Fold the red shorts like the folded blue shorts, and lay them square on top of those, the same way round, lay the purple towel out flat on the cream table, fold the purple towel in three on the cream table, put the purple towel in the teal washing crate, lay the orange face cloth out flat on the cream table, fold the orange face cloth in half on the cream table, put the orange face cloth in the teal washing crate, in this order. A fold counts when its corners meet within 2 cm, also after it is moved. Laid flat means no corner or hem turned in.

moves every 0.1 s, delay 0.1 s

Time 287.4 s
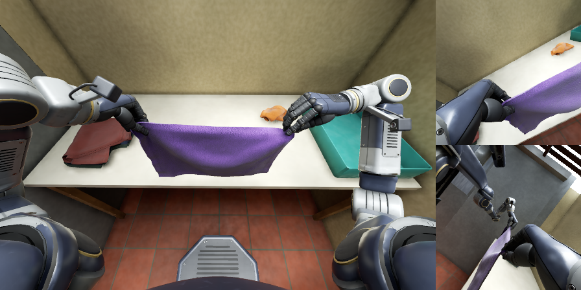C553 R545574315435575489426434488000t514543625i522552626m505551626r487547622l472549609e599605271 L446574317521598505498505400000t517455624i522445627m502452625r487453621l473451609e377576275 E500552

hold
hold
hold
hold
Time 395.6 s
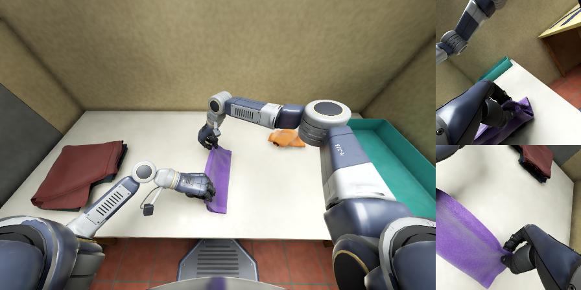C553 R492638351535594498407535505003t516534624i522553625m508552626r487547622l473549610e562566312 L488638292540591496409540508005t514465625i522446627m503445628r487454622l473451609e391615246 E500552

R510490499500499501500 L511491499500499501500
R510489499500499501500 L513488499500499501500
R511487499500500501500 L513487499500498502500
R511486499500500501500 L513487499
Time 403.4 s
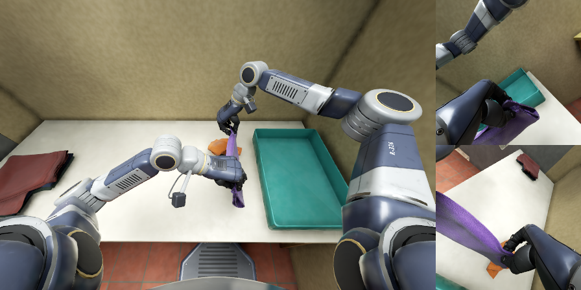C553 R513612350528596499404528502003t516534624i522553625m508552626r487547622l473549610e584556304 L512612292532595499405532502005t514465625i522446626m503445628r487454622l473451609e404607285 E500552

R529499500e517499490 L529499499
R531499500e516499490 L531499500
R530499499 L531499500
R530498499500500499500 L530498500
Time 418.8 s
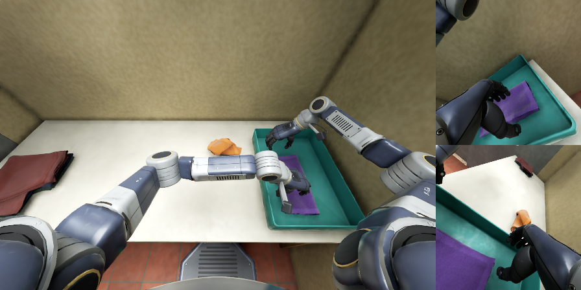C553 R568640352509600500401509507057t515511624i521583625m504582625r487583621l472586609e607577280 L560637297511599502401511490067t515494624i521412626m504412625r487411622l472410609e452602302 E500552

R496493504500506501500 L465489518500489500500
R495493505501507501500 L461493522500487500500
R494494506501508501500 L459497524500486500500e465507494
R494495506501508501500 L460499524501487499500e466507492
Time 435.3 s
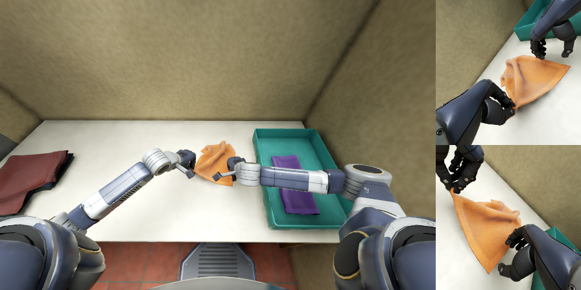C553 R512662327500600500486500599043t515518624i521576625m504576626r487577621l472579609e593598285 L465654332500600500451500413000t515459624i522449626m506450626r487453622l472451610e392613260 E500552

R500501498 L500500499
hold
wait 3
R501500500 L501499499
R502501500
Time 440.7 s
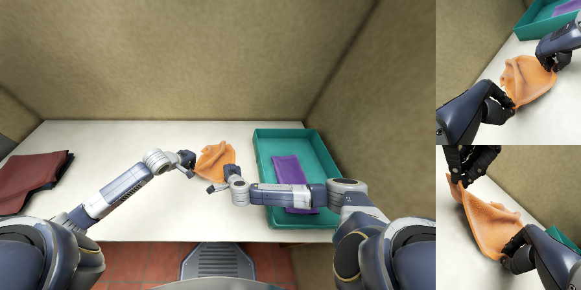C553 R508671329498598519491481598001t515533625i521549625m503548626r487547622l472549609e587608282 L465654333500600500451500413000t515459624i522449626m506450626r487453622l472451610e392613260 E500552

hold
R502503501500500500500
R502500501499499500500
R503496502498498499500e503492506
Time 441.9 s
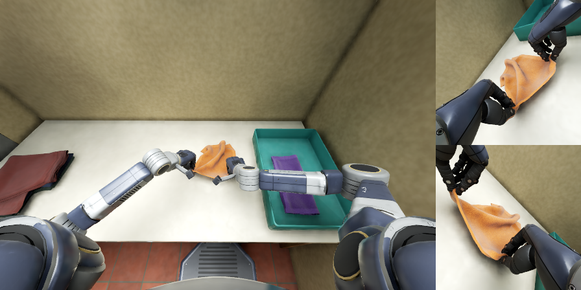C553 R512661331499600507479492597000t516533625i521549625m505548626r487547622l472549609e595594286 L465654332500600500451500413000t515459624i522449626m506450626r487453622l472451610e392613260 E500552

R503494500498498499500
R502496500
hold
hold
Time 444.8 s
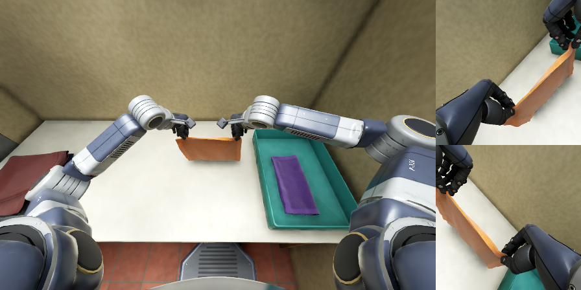C553 R515616348500600500476500597000t516533625i521549625m505548626r487547622l472549609e596565295 L462616348500600500474500404000t516459624i522449626m506451626r487453622l472451610e393595285 E500552

hold
hold
hold
L500499499
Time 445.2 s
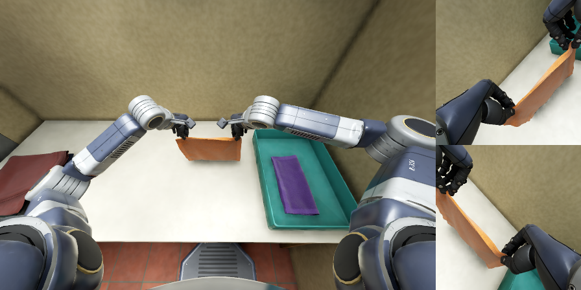C553 R515616348500600500476500597000t516533625i521549625m505548626r487547622l472549609e596565295 L462616348500600500474500404000t516459624i522449626m506451626r487453622l472451610e393595285 E500552

hold
hold
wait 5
R501502496499500500500 L499501496
R501504493 L499503493
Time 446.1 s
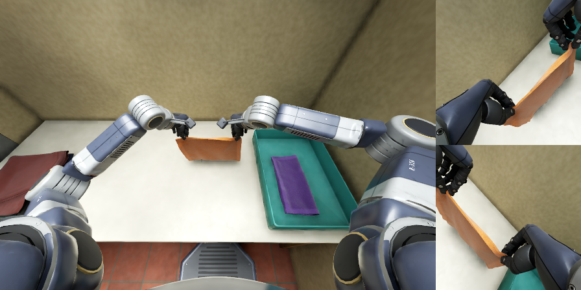C553 R515616348500600500476500597000t516533625i521549625m505548626r487547622l472549609e596565295 L462616348500600500474500404000t516459624i522449626m506451626r487453622l472451610e393595285 E500552

R502505490 L499506490499499501500
R502507487499501499500 L499508487
R502510485 L499510484
R502513482499500499500 L498512482499499500500
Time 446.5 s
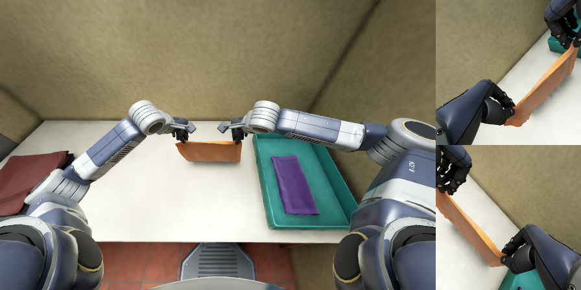C553 R515619343500600499477501597000t516533625i521549625m505548626r487547622l472549609e597567294 L462619344499600499474499403000t516459624i522449626m506450626r487453622l472451610e392598281 E500552

R503515479498501499500e505507496 L499515479498499500500
R503517477e504507496 L498517478498499501500
R503519477498501499500e504509496 L498518477498499501500
R502519477e501510497 L498519477498499501500
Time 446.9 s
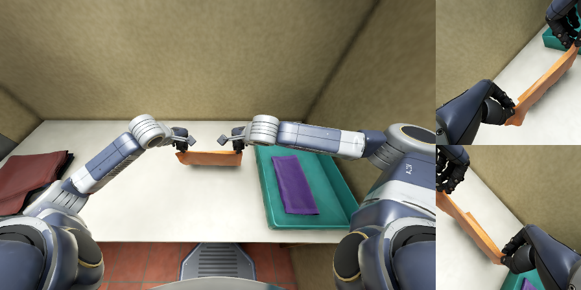C553 R516625334501600497478504598000t516533625i521549625m505548626r487547622l472549609e599570292 L461625335499600496476496403000t516459624i522449626m506450626r487453622l472451610e391604275 E500552

R502520477498501499500e501511497 L498520478498499501500
R502520478498501499500e501511497 L498520478498499501500
R502521478498501499500e501511497 L499520478498499501500
R502521478498501499500 L499521478498499501500
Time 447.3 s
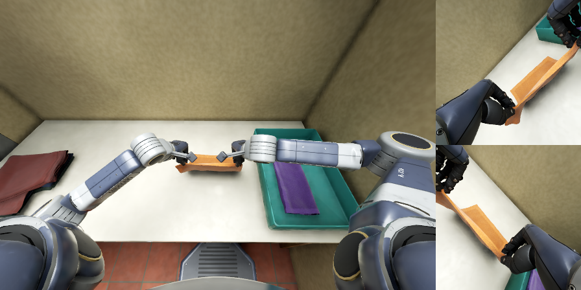C553 R516634324501600494479506598000t516533625i521549625m505548626r487547622l472549609e599575291 L461634325498600493477493403000t516459624i522449626m506450626r487453622l472451610e391609266 E500552

R502522479498501499500 L498521479498499501500
R502522479498500499500 L498521480
R502520481498500499500 L498520482498499501500
R502517484498501499500 L499518484
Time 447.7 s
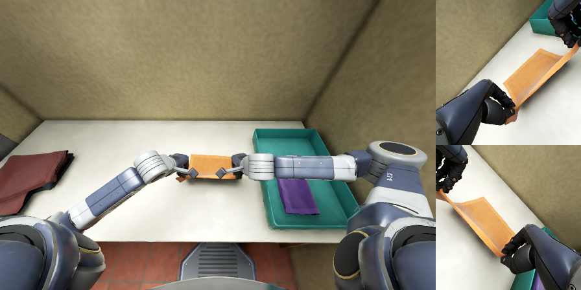C553 R516645315502600490480510598000t516533625i521549625m505548626r487547622l472549609e599581290 L461645315498600490478490403000t516459624i522449626m506450626r487453622l472451610e391613257 E500552

R502515487 L499515487
R502513490499500499500 L498512490499500501500
R502509492 L498509492
R502506494e500500500 L498507494
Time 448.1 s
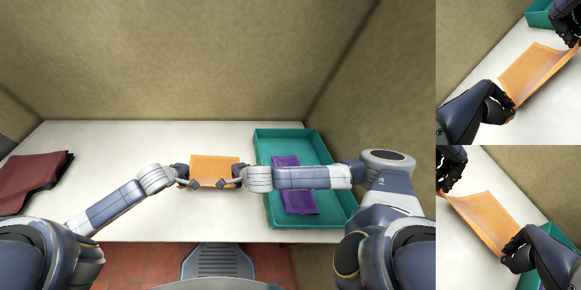C553 R516650310502599489481512598000t516533625i521549625m505548626r487547622l472549609e598585288 L461650311497599489479489403000t516459624i522449626m506450626r487453622l472451610e390613252 E500552

R502504497
hold
hold
hold
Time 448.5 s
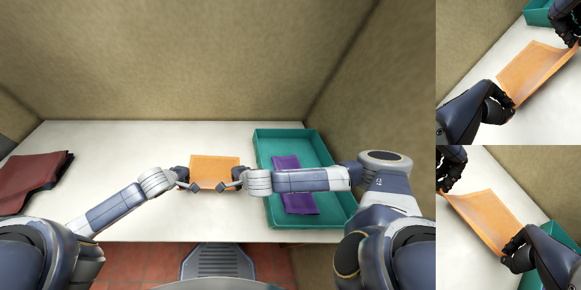C553 R516651309502599489481512598000t516533625i521549625m505548626r487547622l472549609e598585289 L461651310497599489479489403000t516459624i522449626m506450626r487453622l472451610e390613251 E500552

R501501498499500500500 L498502498499499500500
R501503497 L497503496
R501505495499500499500 L497505495499500501500
R500506494498500499500 L498507493499501501500
R499509493498500499500 L497509492498500501500
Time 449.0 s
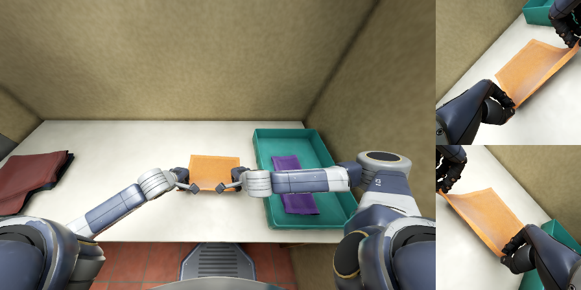C553 R515653308502599486481514597000t516533625i521549625m505548626r487547622l472549609e597587289 L461653308497599487479487403000t516459624i522449626m506450626r487453622l472451610e389613250 E500552

R498511491498500499500 L497510490497500501500
R498512490497500499500 L497512488497501501500
R498514489496499499500 L498514487497501501500
R498515489497499499500 L498515486497500501500
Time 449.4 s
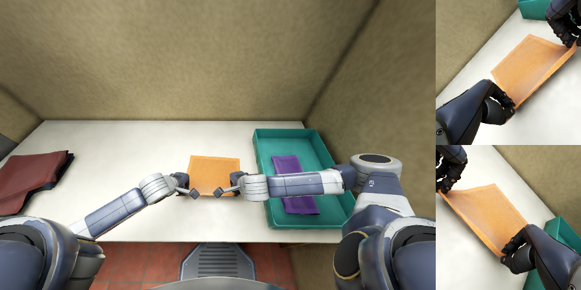C553 R514658304503598483481518597000t516533625i521549625m505548626r487547622l472549609e595590288 L460658304496599483478483404000t516459624i522449626m506450626r487453622l472451610e388612247 E500552

R499515489497499499500e495505501 L498515486497500501500
R499514488496499499500e495505501 L498514485496500501500
R499514488496500499500e496506500 L498514485496501501500
R499513489497500499500 L499513486497501501500
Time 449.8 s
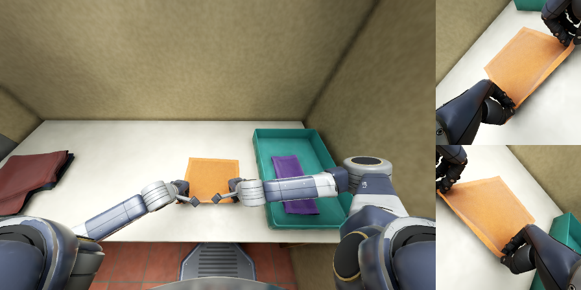C553 R513664299505597477480523595000t516533625i521549625m505548626r487547622l472549609e593593289 L460664297495597478478477405000t516459624i522449626m506450626r487453622l472451610e387611245 E500552

R500512492498499499500 L499511489498500501500
R500510495498499500500 L499510493498500501500
R500509497498500500500 L500510496498500501500
R501507498 L500508498
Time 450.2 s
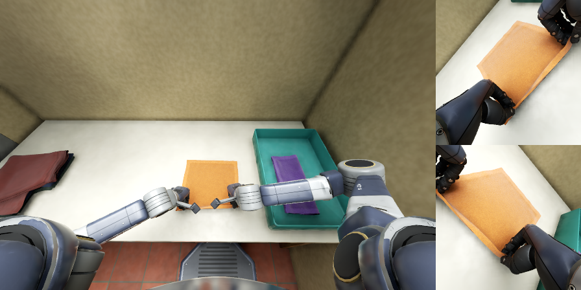C553 R513670296505596474480527594000t516533625i521549625m505548626r487547622l472549609e592596288 L459669294494597475478474406000t516459624i522449626m506450626r487453622l472451610e387611245 E500552

R501505499 L500505499499500500500
Rt505541479
L500501499
hold
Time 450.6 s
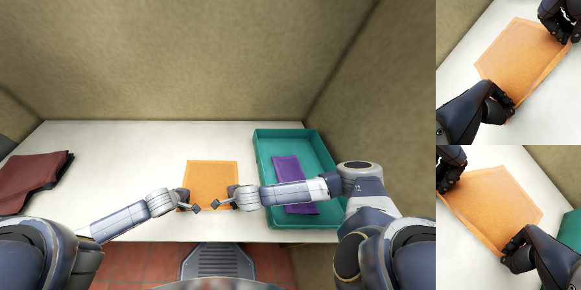C553 R513671296505596473480527594000t516533625i521549625m505548626r487547622l472549609e592596288 L459671294494596474478473406000t516459624i522449626m506450626r487453622l472451610e387611245 E500552

hold
R502501498t504540481i497478489m500489493 L499501498i497523488l500499500
R502501497t503529488i499488494m499497496r500506501l498506501 L499500496t503476488i498513494m498505496r499493501l499495500
R502501496501500500500t500506497i500509500m499513499r500517501l498517501 L499500496501500500500t500502498i499493499m499488499r499484501l498483501
R502500496t499488500i499523501m500523500r499525500l500525500 L499500495t499521501i499481501m498479501r500476500l499475500
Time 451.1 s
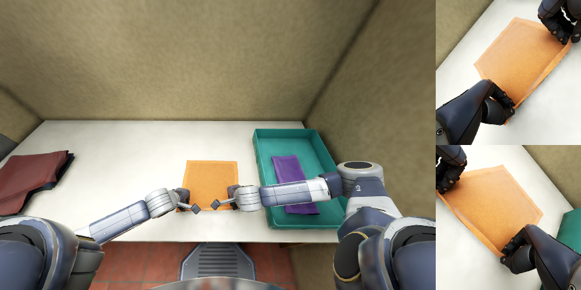C553 R513671295505596474480527594001t517533625i524549625m504549625r487550622l471552610e592596287 L459671293494596474478473406000t516458624i522448626m505450625r487450622l472449610e386611244 E500552

R501499496501500500500t498484500i497525500r500519500l501519499 L499500495501500500500t499524501i499478499m500481500r500483500l501479500
R501499496t498482501i497523499m501519500r501509499l501509499 L499500496t500522501i499479499m500481500r501492499l502489499
R502501497501500500500t500493500i497518499m500516500r501507499l501505499 L498501497501500500500t500508500i499482499m500484500r501494499l502495499
R502501497501500500500i497514499m500514500r501504499 L499501497t500501500i499486499m500486500
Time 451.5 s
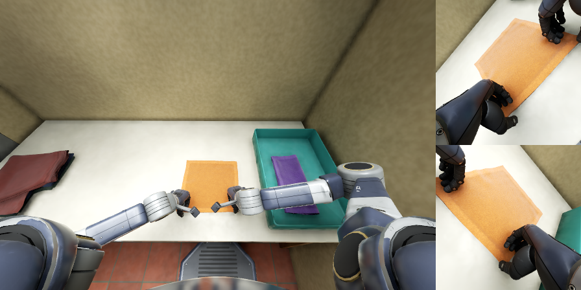C553 R513670294505597475480525595037t515519624i521571624m504571624r487571622l471573610e593597287 L459671292494597476478475406037t515481624i521429624m504429624r487430622l472425610e385610244 E500552

R501501497501500500500i498511500r500503500 L499501497501500500500i500489500r500496500
R501502497501500500500t500501500i499507501 L499501496
R501502497501500500500i500505501m500504501 L499501496501500500500i500495501m500496502
R502501497i501503502m500502502r500499500 L499501496i500498501m499498502
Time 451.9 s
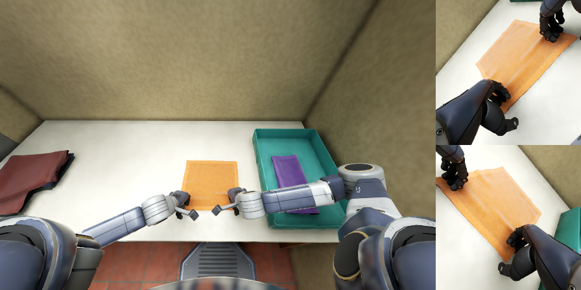C553 R513670293505597478480523595046t515519624i519580624m504580624r487575622l472576609e593597287 L459670290495597478478477405047t515481624i520419624m504419624r487426622l473423609e384608242 E500552

R502501496500501500500i501501502m500501502 L499501496500500500500i500500502m499501502
R501502496i501499502m500499502 L499502496500500500500i501502501m500503501
R501502496500500500500i501497501m500498501 L499502496500500500500i501504501m500504501
Ri501496500m500497501 Li501505501m500504501
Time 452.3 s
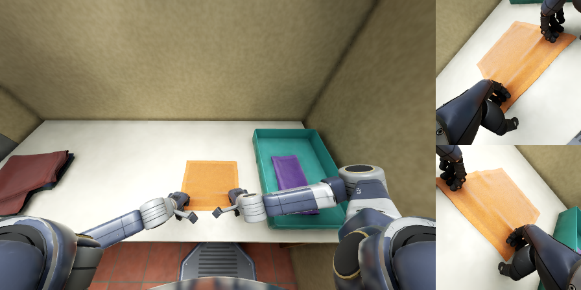C553 R514670292504598479480521596046t515520624i520581626m504580626r488575622l472576609e594597286 L458670289495598479478479405046t515481624i521419625m504421625r487426622l473423609e383607241 E500552

Ri501495500m500496500 Li500506501m500503501
Ri500495500m500496500 Li500505500m500503500
Ri500496500m500497500 Li499505500
Ri500497500m500498500 Li499504499
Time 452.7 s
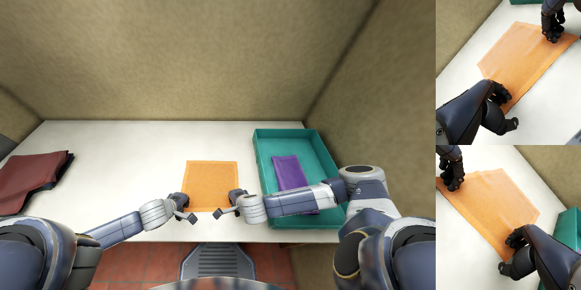C553 R514670291504598479480521596041t515520624i521576626m504575626r488575622l472576609e594597285 L458670289495598480478479405041t515481624i522425626m504425626r487426622l473423609e383607240 E500552

Ri500497500 Lm500501500
hold
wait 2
R501499499t500498500i499502499m500502500r500502500l500502500 L500498499500501500500t500502500i500498500m500497500r500498500l500498500
R501496499500498500500i499503499m500503500 L500495499500502500500i500497500
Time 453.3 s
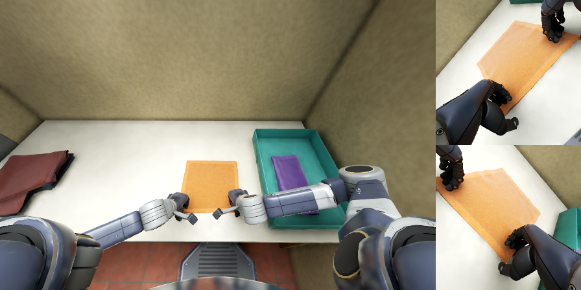C553 R514670291504598479480521596039t515520624i521573626m504574626r488575622l472576609e594597285 L458670289495598479477479405039t515481624i521427625m504427625r487426622l473423609e383607240 E500552

R500492499500497500500e501492505 L500492500500502500500i500496500m501496500r500498500
R500489500501497500500i500502500e501491506 L501489500501503500500i500498500m500499500
R500487501501496500500 L501486501501504500500
R499485502501495500500 L500485501501505500500
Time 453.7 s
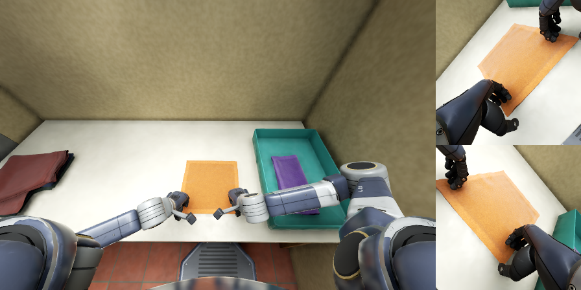C553 R514666291506598480476521595044t515518624i521576625m504576626r487576622l472578609e594593287 L458666289494598480473479406044t515482624i521424625m504423626r487424622l473422609e382605242 E500552

R500483506502490501500 L502484502502510499500
R501483511502486502500 L504484503502514498500
R501484518502484502500 L507483503502516498500
R501484524502484502500e509462507 L509484503503516498500
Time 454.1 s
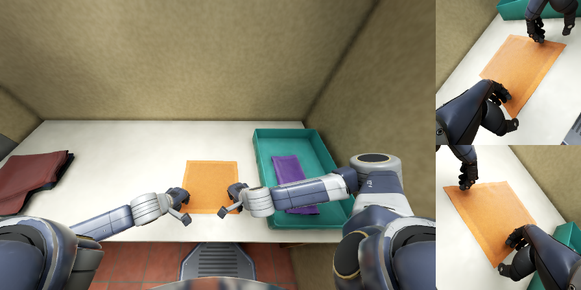C553 R514659296507598484460518590044t515518624i521576625m504576626r488576622l472578609e598583289 L459659291493598484458482411044t515482624i521424625m504424626r487424622l473422609e378599247 E500552

R502485529503484502500e506459507 L512485503503516498500
R502487532503484502500 L513487503503517498500
R502489532502484502500 L515490503503517498500
R502492530502483502500 L516492502502516498500
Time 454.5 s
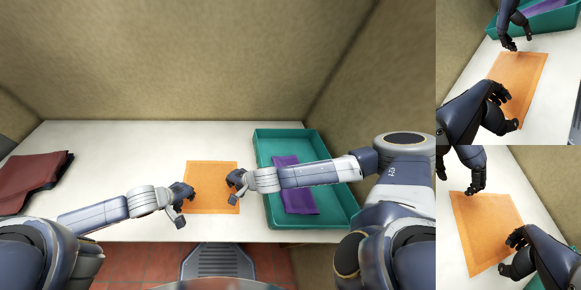C553 R515653309508599489438513577044t515518624i521576625m504576626r488576622l472578609e600565292 L464653292492599490436488425044t515482624i521424625m504424626r487424622l473422609e376594255 E500552

R501496528502483502500 L517495501502516498500
R501498525502484503500 L518498501502515498500
R501499519502487503500 L518500500502513498500
R501500513501490502500 L516500500501510498500
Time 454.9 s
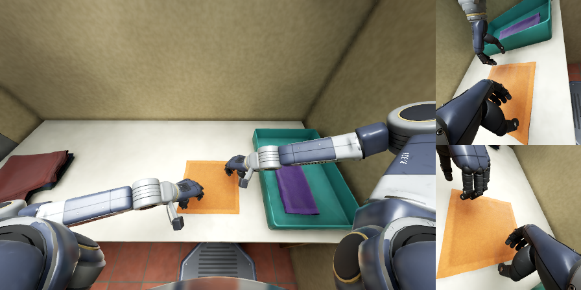C553 R516651322507600494420509560044t515518624i521576625m504576626r488576622l472578609e594550296 L472651293493600495419492442044t515482624i521424625m504424626r487424622l473422609e378591265 E500552

R500502507499490501500e469468514 L515500499501508498500
R500501512501492501500e471475512 L516500499501508499500
R499501516503493501500e514523496 L517501500501509499500
R501500516502492502500e546561480 L519501500501509498500
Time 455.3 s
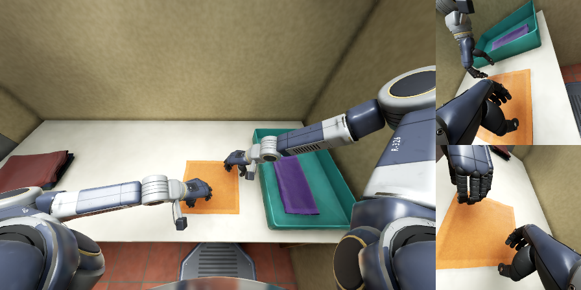C553 R516652329506600497412507547044t515518624i521576625m504576626r488576622l472578609e590546299 L481652294495600497411494455044t515482624i521424625m504424626r487424622l473422609e383592273 E500552

R504498514500491503500 L522500499501509498500
R504499515501488502500 L526500499501511498500
R501501517502485502500 L530502500501514498500
R499502517501484503500 L531502500501515497500
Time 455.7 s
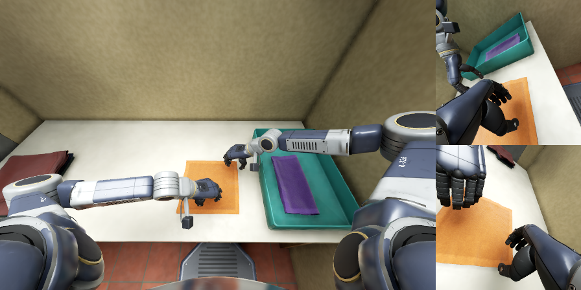C553 R516652336503600498406503534044t515518624i521576625m504576626r488576622l472578609e598567293 L490652294497600499405497469044t515482624i521424625m504424626r487424622l473422609e390593284 E500552

R500502516501485502500 L530502499501514497500
R501505513501487501500 L528505499501512498500
R501509511501490501500 L526510499501510499500e526500522
R500512509501492500500 L523512499500507499500
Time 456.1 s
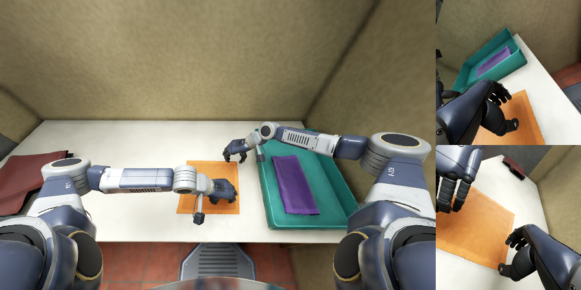C553 R517654342500600499401500514044t515518624i521576625m504576626r488576622l472578609e596577293 L503654293500600500401500489044t515482624i521424625m504424626r487424622l473422609e402593295 E500552

R500513507501494500500e488510507 L520513499500506500500
R500513505500495500500 L516513499500505500500
R501511504500496500500 L512511499500504500500
R499508502500497500500 L509508499500503499500
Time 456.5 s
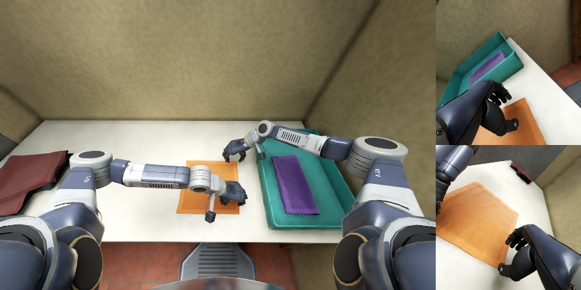C553 R517660346500600500400500504044t515518624i521576625m504576626r488576622l472578609e592582295 L512660293500600500400500498044t515482624i521424625m504424626r487424622l473422609e410595299 E500552

R500506500501497499500 L507506499500503499500
R500504499 L504504499
R500501499500500500500
hold
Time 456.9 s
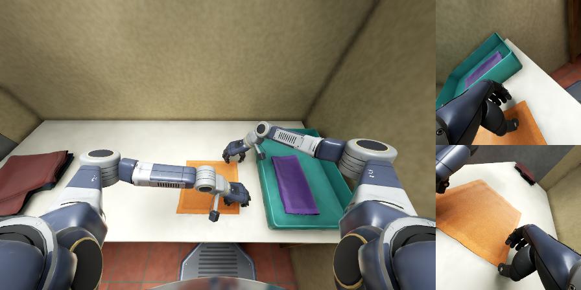C553 R517663346500600500400500501044t515518624i521576625m504576626r488576622l472578609e590583295 L515662293500600500400500501044t515482624i521424625m504424626r487424622l473422609e413595300 E500552

hold
hold
hold
R499503500500500501500 L500503498501500501500
R500506500 L500507498
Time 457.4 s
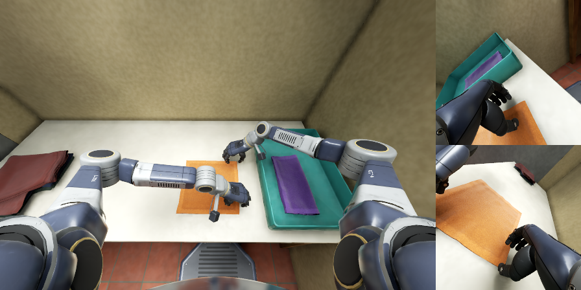C553 R517663346500600500400500501044t515518624i521576625m504576626r488576622l472578609e590584295 L515662293500600500400500501044t515482624i521424625m504424626r487424622l473422609e413596300 E500552

R500510500500500502500 L501510499500500501500
R500513500500500503500 L501512499500500502500
R500514499500500504500 L500514498500500503500
R501513499501500504500 L500514498
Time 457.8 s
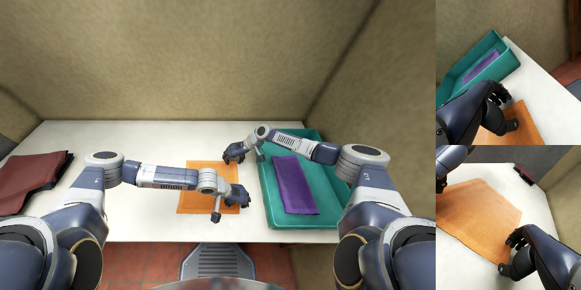C553 R517669347495600500400495501044t515518624i521576625m504576626r488576622l472578609e589590293 L515668293497600500400497501044t515482624i521424625m504424626r487424622l473422609e415598300 E500552

R501510500 L500511498500500501500
R500507500500500502500 L500507498500500501500
R499504499 L500504499
hold
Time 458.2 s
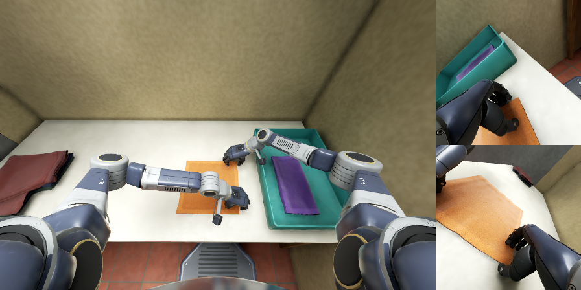C553 R517671348492600500400492501044t515517624i521576625m504576626r488576622l472578609e588593292 L515672293496600500400496501044t515483624i521424625m504424625r487424622l473422609e416600299 E500552

hold
R498503499t500505500i500496500m500494499r500495500l500494500 L498501500500500501500t500494500i500504500m500505500r500505500l500505500
R497503499500500501500e497500502 L497501500
R496503499i500496500m500495500r500495500 L496501499m500505500r500505500l500505500
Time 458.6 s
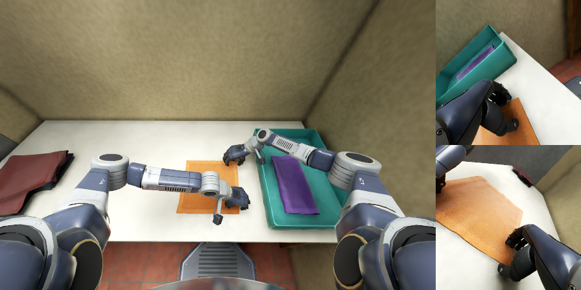C553 R517671348492600500400492501043t515516624i521574625m504574625r488574622l472575609e588593293 L515672293495600500400495501040t515481625i521425625m504426625r487426622l473424609e416599300 E500552

R496503498500500502500i500496500m500496500r500495500l500495500 L496501499500500501500t500495500i500505500m500505500r500505500l500505500
R495503498m500496501r500495500l500495500 L495501500t501495500m500505500r500505500l500505500
R495504498500499502500t500506500i500496500m500495500r500495500l500495500 L495502500500500501500t501495500i500505500m500505500r500505500l500505500
R496504498500499503500i500496500m500495500r500495500l500495500 L496502500t500495500i500505500m500505500r500505500l500505500
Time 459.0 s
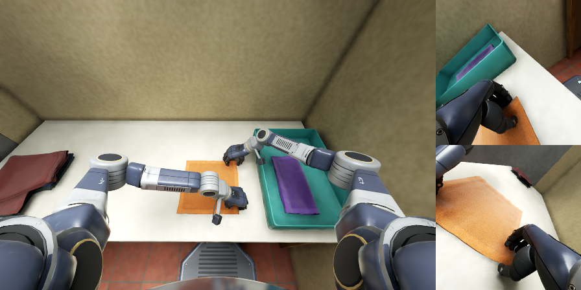C553 R516671348491600500400491501036t515518624i521569625m504567626r488567622l472568609e587593294 L514672293495600500400495501028t515475625i521429625m504433625r487433622l473431609e415599300 E500552

R496504498500500503500t500506500m500495500r500495500l500495500 L495502499500500502500t500495500i500505500m500505500r500505500l500505500
R495504498t500507500i500496500m500495500r500495500l500495500 L495502499t500495500i500505500m500505500r500505500l500505500
R495504498500500503500t500507500m500495500r500495500l500495500 L495502500t500495500i500505500m500505500r500505500l500505500
R495505498t500508500i500496501m500495500r500495500l500495500 L495502500t501495500i500505500m500505500r500506500l500505500
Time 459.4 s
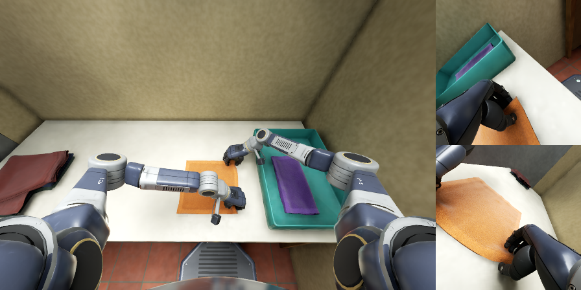C553 R514671348488599500401488502028t515520625i521565625m504561625r488561622l472562609e587594293 L512672293493600500400493501018t515469625i521434626m504439625r487439622l472437609e415599300 E500552

R495505498500500503500t500509500i500496501m500495500r500495500l500495500 L495502500501500502500t500495500i500506500m500505500r500506500l500505500
R495505497500500503500t500509499i500495500m500495500r500495500l500495500 L495502500t500494500i500506500m500505500r500506500l500505500
R496506497500500503500t500510499i500493499m500495499r500495500l500495500 L496502500500500502500t500494500i500506500m500505500r500506500l500505500
R495506498500499504500t500509499i500493499m500494499r500495500l500495500 L495502500t500494500i500506500m500506500r500506500l500505500
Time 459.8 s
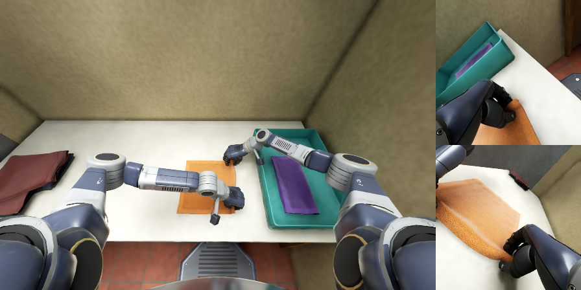C553 R513671348486599501401486502018t514525625i521560626m504556626r488555622l472557609e587595293 L511672293492600500400492501008t515465625i521440626m504444626r487445622l472443609e414598300 E500552

R495505498m500495500r500495500l500495500 L495502500500500502500t500493499i500507499m500507499r500506500l500505500
R495505497500500502500t500507500i500495500m500495500r500495500l501495500 Lt500492499i500508499m500508498r500505499l500505500
Rt500507500i500495500m500495500r500495500 Lt500496498i500508499m501503498l501505500
Rt500505500i500494500m500495500 Li500508499
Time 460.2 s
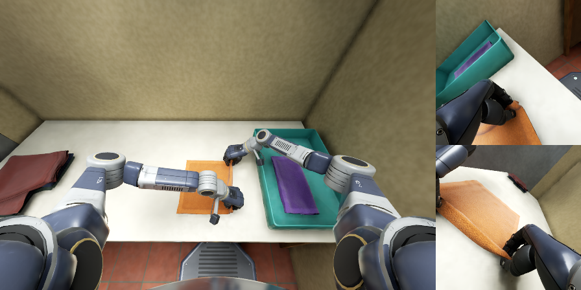C553 R512671348483599501401483502009t515530625i521556626m504551626r487549622l472550609e586597292 L510672293490600500400490501003t516464626i521444626m503447627r487451622l472449609e414598300 E500552

Rt500505499i500495499m500498499l500499500 Lt500486496i499507498m501506498
R499506498t502521494i499487495m501493496 Lt502471489i498513494m501510496
Rt504535486i498480491m501489494 Lt504458480i498520490m501513494
Rt506544478i498475488m501486492 Lt505457476i498523488m501514492
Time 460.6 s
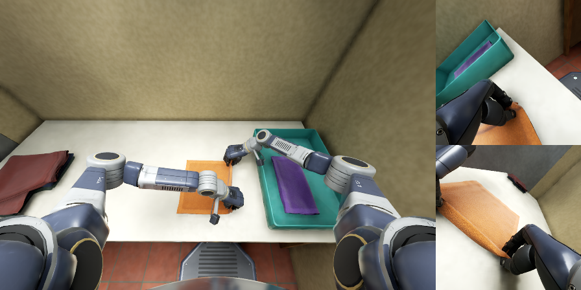C553 R512671348483599501402483502005t515532625i521553626m504550626r487547622l473549609e586597292 L510672293490600500401490501001t516462625i521445626m504448627r487452622l473452609e414598300 E500552

Rt505541479 Lt505458477
R498503498 L498501500500500499500
R498500498500500499500 L498498499
R497496499500500498500 L497494498500500498500i497524488
